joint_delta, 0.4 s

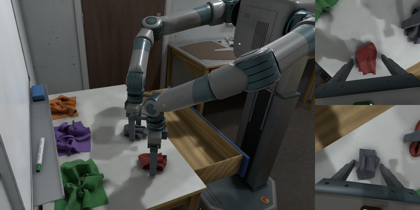R joints 80 13 -112 71 -92 64 -83, 668 -57 795, 0 0 -100, 59 80 0, 96. L joints 85 21 -122 76 94 -57 28, 671 157 797, 0 0 -100, -46 -89 0, 108. Torso joints 778. Base. Camera 998 811 1469, -39 -78 -49, -90 42 5

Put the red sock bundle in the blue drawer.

R499500499501498499501500 L496499500497498503499500 B500500500
